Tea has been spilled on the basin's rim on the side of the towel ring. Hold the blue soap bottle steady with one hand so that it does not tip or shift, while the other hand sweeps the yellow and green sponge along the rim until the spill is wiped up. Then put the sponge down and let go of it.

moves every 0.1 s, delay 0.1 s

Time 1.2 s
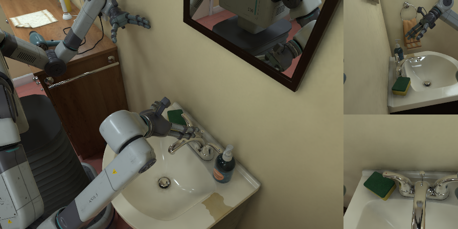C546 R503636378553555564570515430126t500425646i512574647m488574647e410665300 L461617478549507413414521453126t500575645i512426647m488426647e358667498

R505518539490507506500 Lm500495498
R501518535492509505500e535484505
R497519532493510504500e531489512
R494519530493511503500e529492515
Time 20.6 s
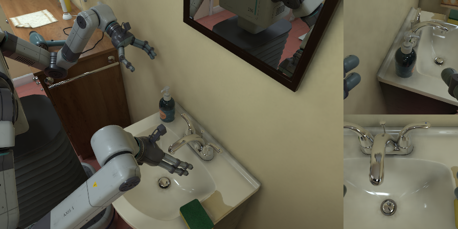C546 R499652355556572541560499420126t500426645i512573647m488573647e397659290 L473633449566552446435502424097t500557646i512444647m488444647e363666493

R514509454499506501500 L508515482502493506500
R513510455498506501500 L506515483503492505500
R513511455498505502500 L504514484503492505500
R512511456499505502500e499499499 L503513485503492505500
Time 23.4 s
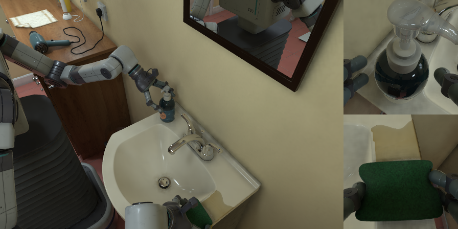C546 R516680317557576530547500412074t500451646i512541647m488543647e393662293 L494665425567567467456500410079t500549646i512453647m488453647e373666474

Rt500502500
Ri500498500m500496500
Rt500502500m500497500
Rt500502500 Lt500495500i500505500m500505500
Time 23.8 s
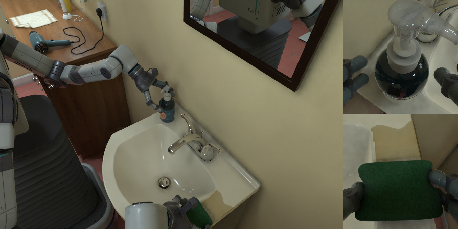C546 R516680317557576530547500412075t500450646i512541647m488543647e393662293 L494665425567567467456500410079t500549646i512453647m488453647e373666474

Rt500502500i500498500 L500499499
Rt500502500 Li500505500m500505500
Rt500502500 Lt500497500i500505500m500505500
Ri500498500 Lt500496500i500505500m500505500
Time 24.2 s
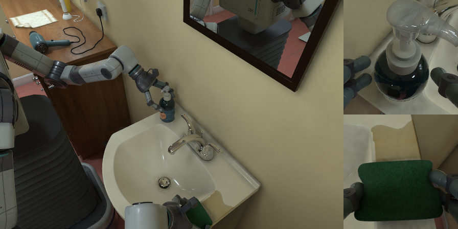C546 R516680317557576530547500412076t500449646i512542647m488543647e393662293 L495665425567567467456500410069t500544646i512458647m488458647e373665474

Rm500497500 Lt500496500i500505500m500505500
Lt500495500i500505500m500505500
Lt500495500i500505500m500505500
Lt500500499i500505500m500505500
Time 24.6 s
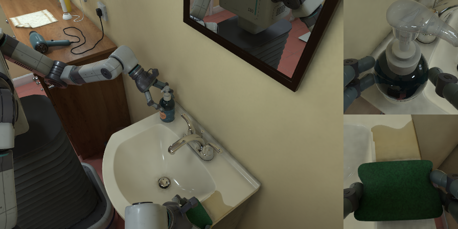C546 R516680317557576530547500412077t500449646i512542647m488544647e393662293 L494665425567567467456500410060t500540646i512463647m488463647e373665474

Lt500501500i500501500m500499500
Lt500496500i500502500m500502500
Lt500491499i500504499m500504499
Lt500489499i500506499m500507499
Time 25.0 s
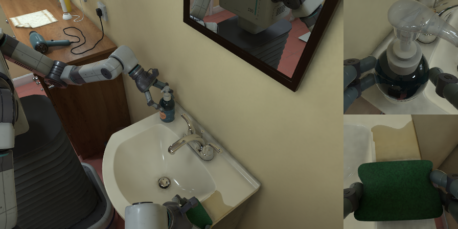C546 R516680317557576530547500412077t500449646i512542647m488544647e393662293 L494665425567567467456500410060t500540646i512465647m488463647e373665474

hold
Lt500490499i500507499m500508499
R508499504
R523500509
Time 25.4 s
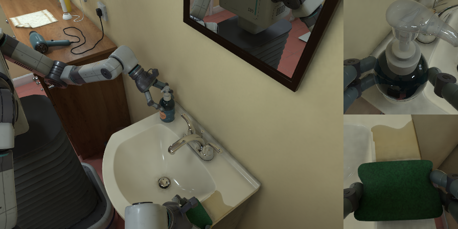C546 R517680318557576530547500412077t500448646i512542647m488544647e393662293 L494665425567567467456500410058t500539645i512465647m488464646e373665474

R531501513
R527500514t500503500
R522499515
R519499515e523498505
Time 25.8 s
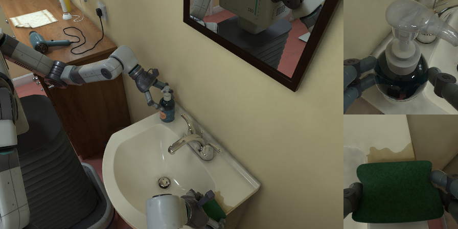C546 R527681322557577531547500412078t500448645i512542647m488543647e404660292 L495665425567567467456500410058t500539645i512465647m488464646e373665474

R519499515e522499507
R519499515e522498506
R519499514e522496506
R519499514e522496507
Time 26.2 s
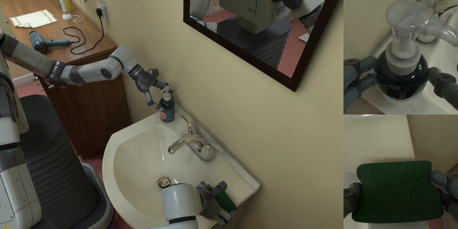C546 R537681329557577530547500412078t500448645i512542647m488543647e413659294 L494665425567567467456500410058t500539645i512465647m488464646e373665474

R512498512
R499499506
R489499499
R485500495
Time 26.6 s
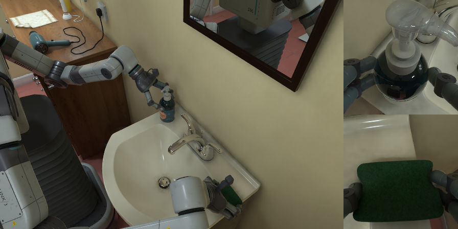C546 R541680332557577530547500412078t500448645i512542647m488544647e418657295 L495665425567567467456500410058t500539645i512465647m488464646e373665474

R482500491
R479499487
R476499484
R475499483e477506497
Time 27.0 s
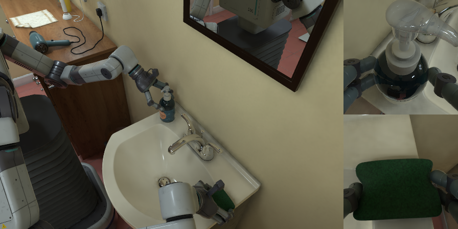C546 R534680328557576531547500412078t500448645i512542647m488544647e412659294 L494665425567567467456500410058t500539645i512465647m488464646e373665474

R475499484e478506499
R475500485 L499499501
R477499488
R480499490
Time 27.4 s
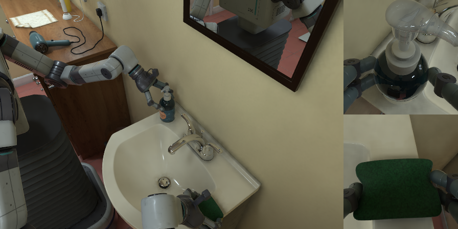C546 R524680322557576531547500412078t500448645i512542647m488544647e402661293 L495665425567567467456500410058t500539645i512465647m488464646e373665474

R486499494
R492499497
hold
hold
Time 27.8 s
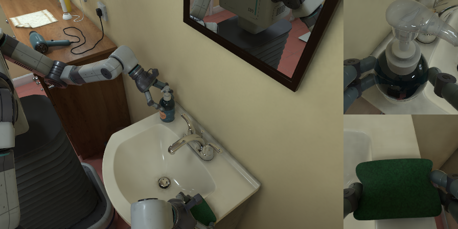C546 R520680320557576531547500412078t500448645i512542647m488544647e396661292 L494665425567567467456500410058t500539645i512465647m488464646e373665474

R498498500i500498500m500498500 Lt500493499i500505499m500506499
R498497500t500499500i500504500m500503500 Lt500498500i500502500m500502500
Rt500492501i500514501m500513501 Lt500501500i500499500m500499500
Rt500491501i500520500m500519500 Lt500501500i500498500m500498500
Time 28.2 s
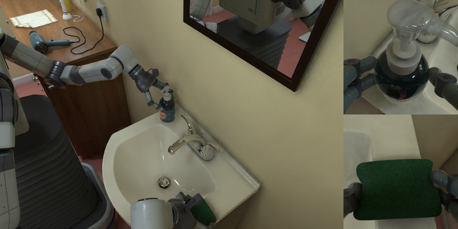C546 R519680320557576530547500412082t500446645i512545647m488546647e396661292 L495665425567567467456500410059t500540646i512465647m488464646e373665474

Rt500491500i500518499m500517499 Lt500501500i500497500m500497500
Rt500493500 Lt500502500i500497500m500497500
Ri500504499m500504499 Lt500505500i500493500m500494500
Rt500498500 Lt500512500i500488500m500489500
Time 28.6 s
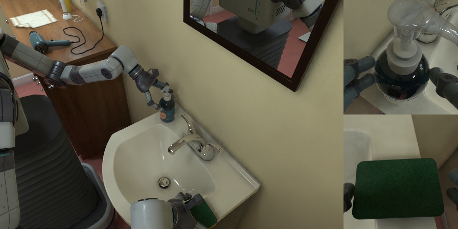C546 R519680319557577530547500412111t500436646i512564647m488564647e396661292 L495666425567567467456500410064t500542646i512462647m488461647e373665474

Lt500514500i500485500m500486500
R499496500 L497497500t500509500
R500486501499498498500 L490490503
R501474504499495495500 L482482508m500497500
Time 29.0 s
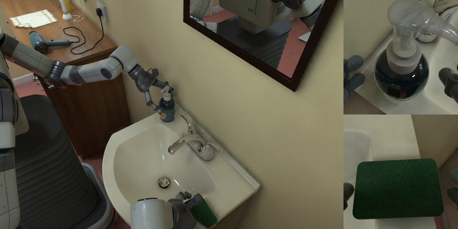C546 R519679319557576531547500412112t500435646i512564646m488564647e396661292 L494665425567567467456500410090t500555646i512448647m488448647e373666474

R497466513499493494500e505498499 L476476512
R493464523499493494500e505500500 L471473514
R489466532500493494500 L468472517
R486468538501494495500 L466472521e490502517
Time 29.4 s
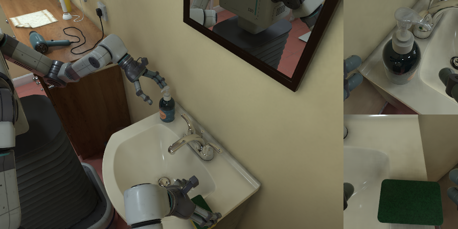C546 R518666327560572535555494417112t500435646i512564646m488564647e398660291 L483655431567567467456500410091t500555646i512446647m488446647e369667478

R483473542501495496500 L467475525
R482477544501495497500 L466478528
R481482545502495497500 L467482529
R480483546503495497500e506503504 L470484528
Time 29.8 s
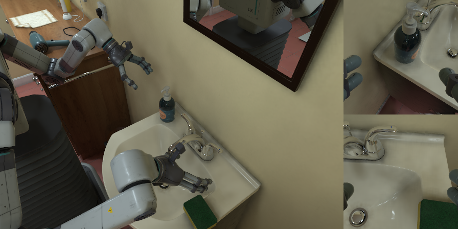C546 R512655345561568540561492421112t500435646i512564646m488564647e399659291 L469645442567566467456500410092t500555646i512446647m488446647e364669485

R479486546503495498500e508504505 L475487524
R480489546503496498500e510503505 L479489519
R480492547503496498500e510503505 L487493511
R479494548503496498500e510503506
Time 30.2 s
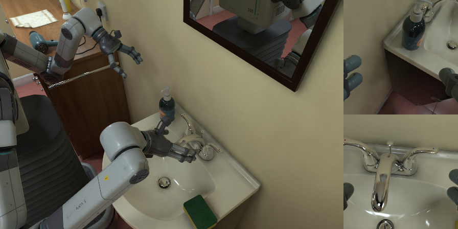C546 R504650365561564547566492425112t500435646i512564646m488564647e401661292 L460640452567567467456500410092t500555646i512446647m488446647e358671491

R478497548504496499500e510504507
R478501548505496499500e509505508
R479505548505496498500e508507510
R479507547505495498500e506509512
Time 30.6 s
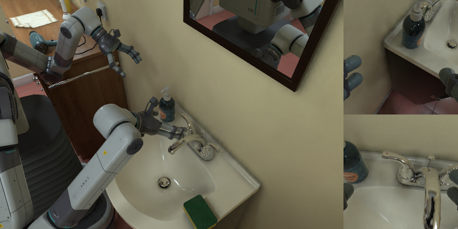C546 R496650386559560554570495428112t500435646i512564646m488564647e406662295 L460640452567567467456500410092t500555646i512446647m488446647e358671491

R479512546505495498500e502511513
R481517544506496498500e496513514
R483520538506496498500e491513514
R486519531506497498500e489512511
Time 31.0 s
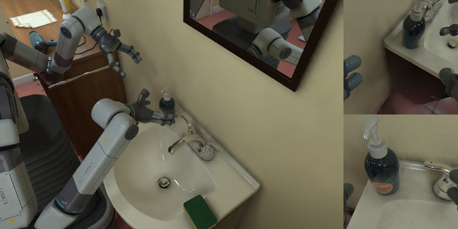C546 R488657406558554562574498433112t500435646i512564646m488564647e406667301 L460640452567567467456500410092t500555646i512446647m488446647e358671491

R491512518e492507506
R496503505501499499500e498502502
hold
hold
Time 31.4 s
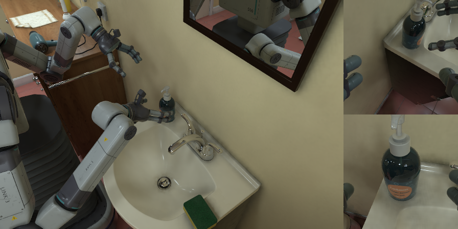C546 R486661412557550565575500434112t500435646i512564646m488564647e403670304 L460640452567567467456500410092t500555646i512446647m488446647e358671491

hold
hold
R503502506t500506500i500495500m500495500
R508506511
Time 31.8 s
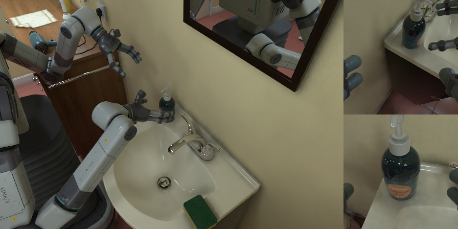C546 R486661413557550565575500434112t500435646i512564646m488564647e403670304 L460640452567567467456500410092t500555646i512446647m488446647e358671491

R511509514i500495500m500495500
R510509514i500495500m500495500
R509508513t500501500i500494500m500495500
R509507512t500501500i500494500m500495500
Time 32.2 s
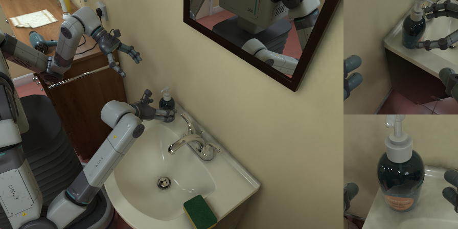C546 R491666418557550565575500434100t500441646i512557646m488558647e408672308 L460640452567567467456500410092t500555646i512446647m488446647e358671491

R508505510t500503500i500494500m500495500
R506504509t500503500i500494500m500495500
R504503507t500504500i500494500m500495500
R502502505t500504500i500494500m500495500
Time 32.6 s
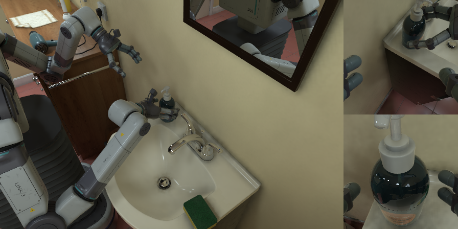C546 R495669423557550565575500434091t500443646i512550646m488552646e411673312 L460640452567567467456500410092t500555646i512446647m488446647e358671491

Rt500504500i500494500m500495500
Rt500504500i500494500m500495500
Rt500504500i500495500m500495500
Rt500504500i500495500m500495500
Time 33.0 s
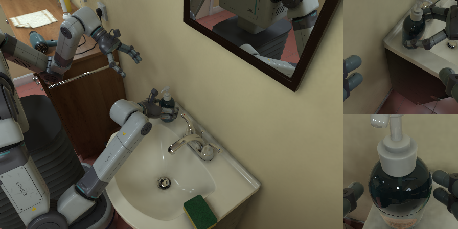C546 R496669423557550565575500434080t500448646i512544646m488546646e412673313 L460640452567567467456500410092t500555646i512446647m488446647e358671491

Rt500505500i500495500m500495500
Rt500505500i500495500m500495500
Rt500505500i500495500m500495500
Rt500504500i500495500m500495500
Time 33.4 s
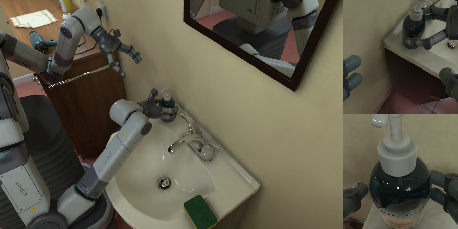C546 R496669423557550565575500434070t500453646i512539646m488541646e412673313 L460640452567567467456500410092t500555646i512446647m488446647e358671491

Rt500504500i500500501m500495500
Rt500504500i500501500m500495500
Rt500505500m500495500
Rt500505500m500501500
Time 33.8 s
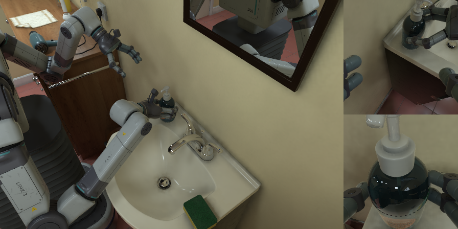C546 R496669423557550565575500434063t500458646i512538647m488537647e412673313 L460640452567567467456500410092t500555646i512446647m488446647e358671491

Rt500501500i500499500m500499500
Rt500506499i500494499m500494499
Rt500512498i500489499m500488498
Rt500517497i500487498m500485498
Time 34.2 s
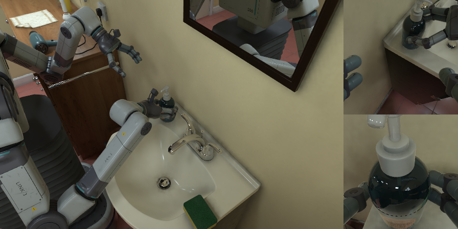C546 R496669423557550565575500434060t500460646i512537646m488537646e412673313 L460640452567567467456500410092t500555646i512446647m488446647e358671491

Rm500486498
Rt500518497i500487498m500484498
R498497500
R497490499e501501504
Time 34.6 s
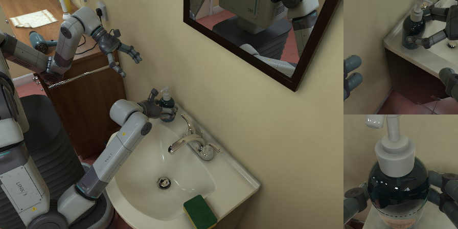C546 R496669423557550565575500434058t500461645i512535646m488535647e412673313 L460640452567567467456500410092t500555646i512446647m488446647e358671491

R495480499m500485497
R493470498
R491462497
R490453495e519496506
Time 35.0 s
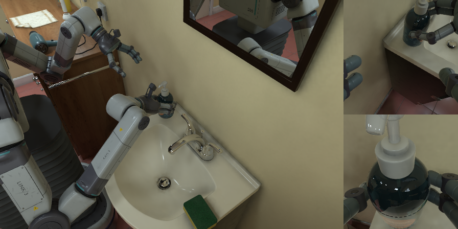C546 R494661423557550565575500434057t500461645i512535646m488535647e414673313 L460640452567567467456500410092t500555646i512446647m488446647e358671491

R492449492e523495507
R499452482e522491500
R508459471e517488492
R518472462e506489486
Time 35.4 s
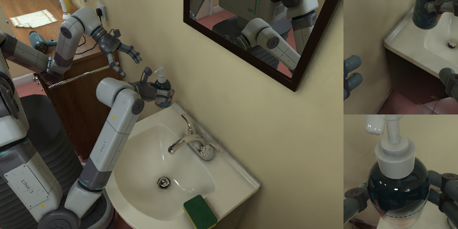C546 R493641417557550565575500434057t500461645i512535646m488535647e422670314 L460640452567567467456500410092t500555646i512446647m488446647e358671491

R525483457e497492485
R528493456e492495486
R529496456e492497489
R529498457e494497491
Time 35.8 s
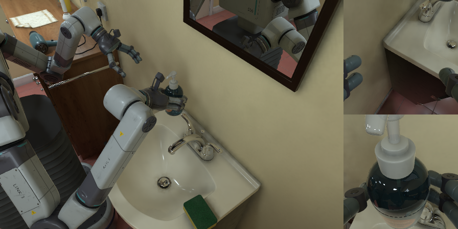C546 R503636398557550565576500435057t500461645i512535646m488535647e422667308 L460640452567567467456500410092t500555646i512446647m488446647e358671491

R530498455e497496492
R530498455e500495494
R530498455e503495495
R529497456e506493495
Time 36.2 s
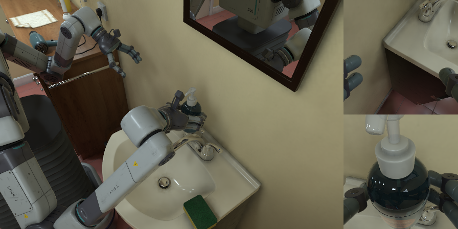C546 R517636378557550566576500435057t500461645i512535646m488535647e419665305 L460640452567567467456500410092t500555646i512446647m488446647e358671491

R529498456e508492495
R530501457e509492497
R530508459
R528519467
